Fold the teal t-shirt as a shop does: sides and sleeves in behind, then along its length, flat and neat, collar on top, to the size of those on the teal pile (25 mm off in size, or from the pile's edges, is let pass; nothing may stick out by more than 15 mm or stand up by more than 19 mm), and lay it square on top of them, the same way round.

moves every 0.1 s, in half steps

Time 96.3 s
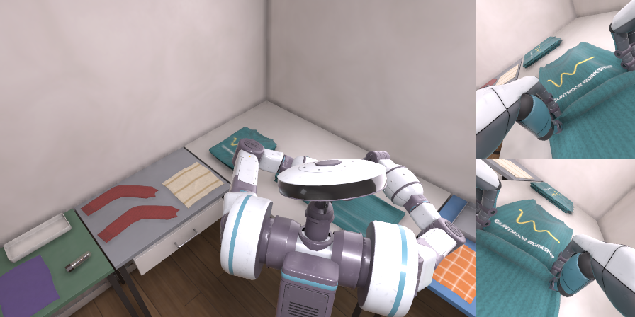C542 R627814547500600500434500575002t521542654i530565655m505563655e672760421 L585815509500600500567500425005t521460653i530435654m505436654e498724507

hold
Rt501513497i500493498m501495498 Lt501490498i499506498
R500508500t502520494i499488496m501492496 Lt502482495i500511496m501506498
Rt503528490i499483493m501490495 L500506502t503474491i499517493m501508496
R500508502t503529489i499482492m501489494 Lt503473491m501509496
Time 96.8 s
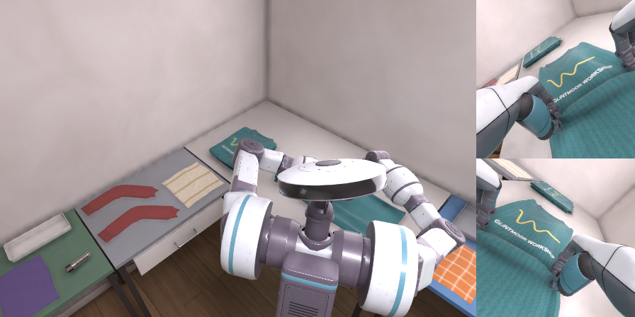C542 R627814547500600500434500575001t521543654i530564655m505563655e672760421 L585815509500600500566500425003t521460653i529437654m506436654e498724507

Li499517493
Lm501509496
R500506500 L500506500t504472490i501517493
R500504502e501492502 L500504502i501518493m501509496
R499500504 L498500501
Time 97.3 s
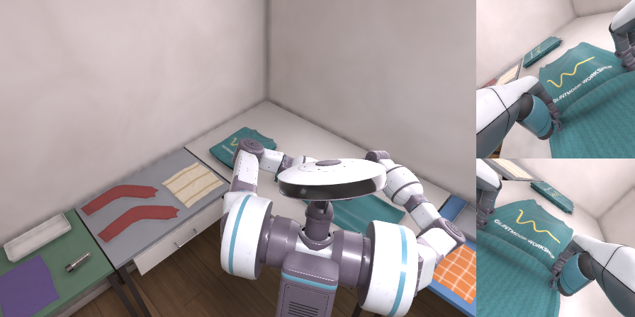C542 R627814547500600500434500575000t521543654i529564655m506563655e672760421 L585815509500600500566501425003t520460653i527437654m506437654e498724507

R497492505 L495492505
R492484506 L492484506t504470490m500510496
R491472510 L491474510
R489468512 L489468510i503518493
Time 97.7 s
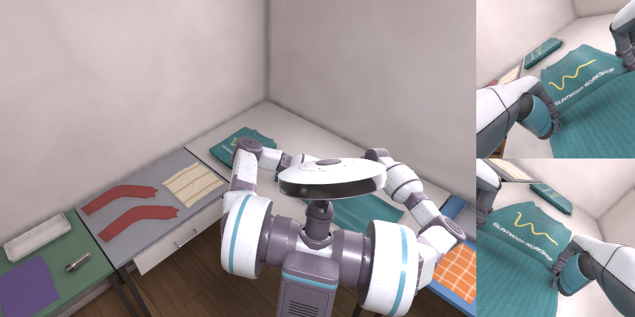C542 R626810548500600500434500575000t521543653i529564655m506562655e672758423 L584812511500600500566501425002t520460654i525438654m505438655e496722507

R488468514 L489466512t505469489i503519492m501510495
R488464514 L488464514e482474506
R488462514 L488464514e482472506
R488462514 L489462512t503468489e483472504
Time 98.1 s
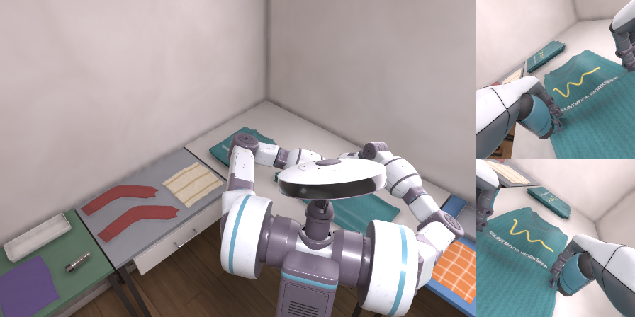C542 R623803551500600500434500575000t521543653i529564655m506562655e672755426 L582804514500600501566501425002t521461654i531439654m505438655e492717508

R488464514 L487464511e483476504
R488466514 L487466511e486464505
R489474510 L489472510e493456504
R491474510 L494474509e497454503
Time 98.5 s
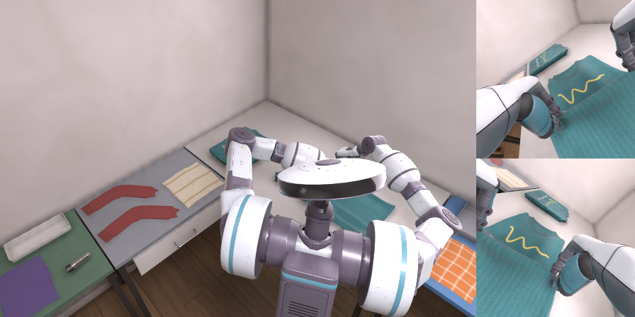C542 R621796554500600500434500575000t521543653i529564655m506562655e671752429 L579797516500600501566501425002t521461654i531439655m505438655e489710509

R494482507 L495482505e495470503
R497490503 L495488503e498488501
R500494502 Le496496501
R500496502 L500498502
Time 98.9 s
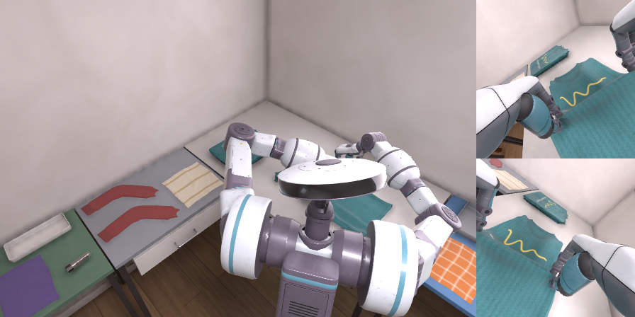C542 R620793555500600500434500575000t521543653i529564655m506562655e670751431 L578794517500600501566501425002t521461654i531439655m505438655e489705510

hold
hold
hold
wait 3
R498498501 L497496503
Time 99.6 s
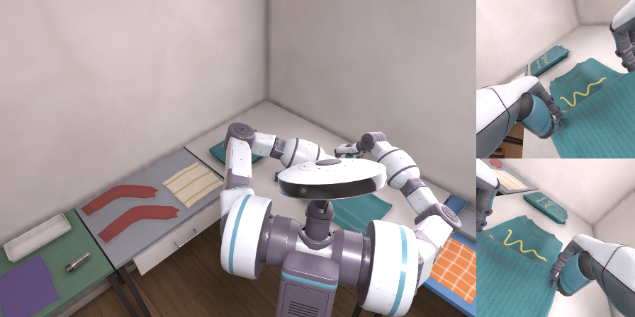C542 R620793555500600500434500575000t521543653i529564655m506562655e670751431 L578794517499600500566501425002t521461654i531439655m505438655e489706510

R497494505 L495494505
R494490509 L492490508
R489486510 L491488510
R487482511 L488482514
